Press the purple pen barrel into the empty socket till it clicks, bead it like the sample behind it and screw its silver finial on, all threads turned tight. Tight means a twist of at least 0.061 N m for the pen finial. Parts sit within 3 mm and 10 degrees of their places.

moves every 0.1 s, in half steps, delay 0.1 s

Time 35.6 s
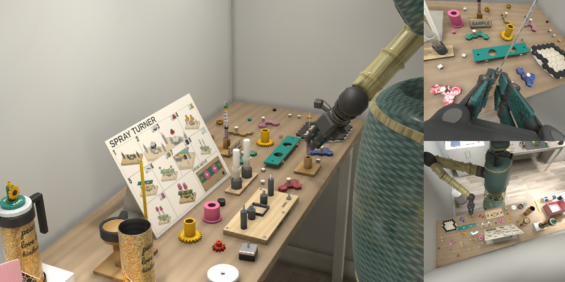C524 R575700689463577553584503554012e684579687

R500516500
hold
hold
hold
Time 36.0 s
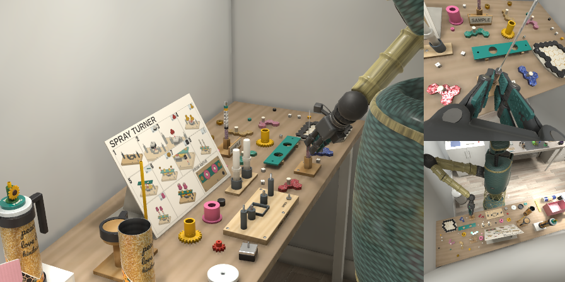C524 R575703690463577553584503554012e683581689

hold
hold
R500510500
R499520498
R500524500
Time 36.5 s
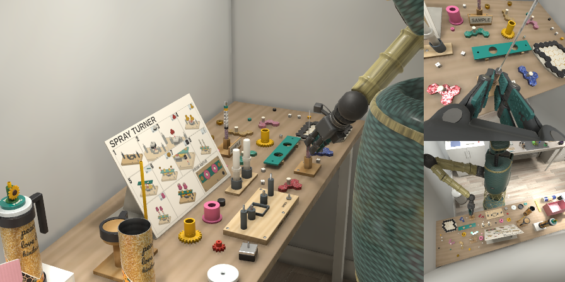C524 R575703689463577553584503554012e683582689

R500522500e489512509
hold
R499508498
hold
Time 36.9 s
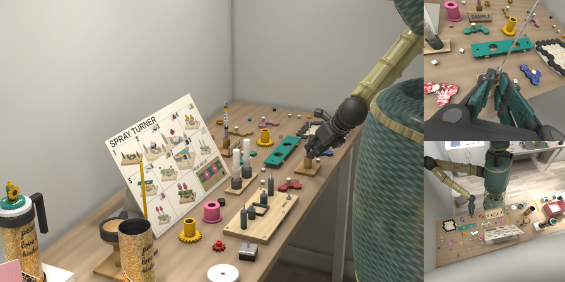C524 R575707689463576554584503554012e681584691

hold
R500500500500500500500
hold
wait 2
R498500501500500500513
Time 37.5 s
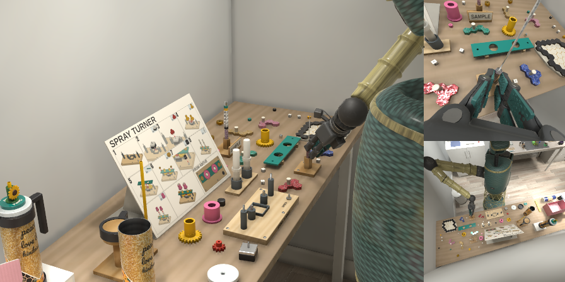C524 R575707689463576554584503554012e681585691

hold
hold
hold
hold
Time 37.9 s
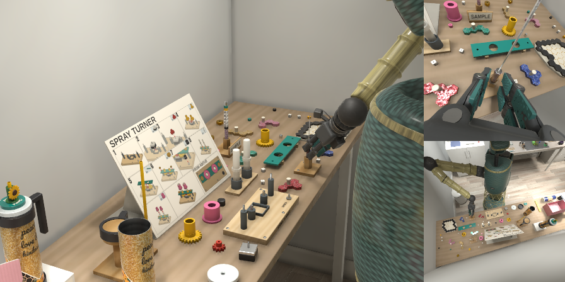C524 R575707690463576554584503554025e681585691

R498496501497494499500
R493490504496484498500
R489480509497474495500
R487474513499468494500
